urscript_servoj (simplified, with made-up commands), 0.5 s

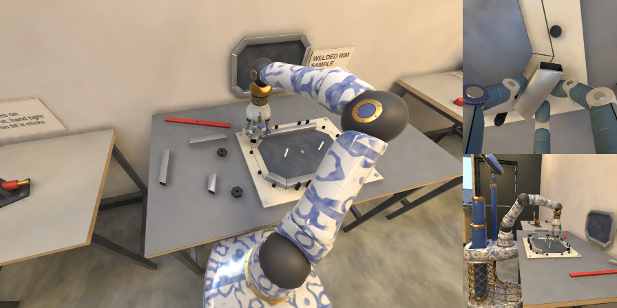R joints -120 -40 -106 94 -39 79 -25, 502 -88 57, -4 -1 -100, 70 71 -3, 25, tips 0 -24 147, 14 12 145, -14 12 145. Torso joints 393. Base. Camera 15 133 563, 62 -15 -77, -24 -97 0
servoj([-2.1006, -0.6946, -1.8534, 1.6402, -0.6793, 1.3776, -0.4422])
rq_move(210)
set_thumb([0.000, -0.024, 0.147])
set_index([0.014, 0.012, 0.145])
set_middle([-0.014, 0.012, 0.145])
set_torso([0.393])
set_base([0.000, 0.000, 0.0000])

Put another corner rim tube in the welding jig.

servoj([-2.0901, -0.7054, -1.8613, 1.6644, -0.6933, 1.3528, -0.4405])
rq_move(237)
set_thumb([0.000, -0.014, 0.143])
set_index([0.010, 0.005, 0.142])
set_middle([-0.009, 0.005, 0.143])
